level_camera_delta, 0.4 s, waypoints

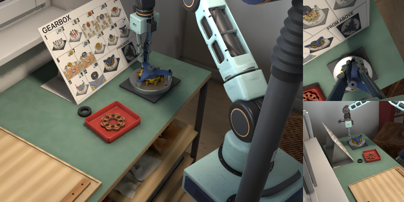R -2 813 1272, 0 100 0, 75 0 66, 15. Base. Camera 903, 2 63 77, 100 -4 0

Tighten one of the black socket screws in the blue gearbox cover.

R500501499500393500500 B500500500
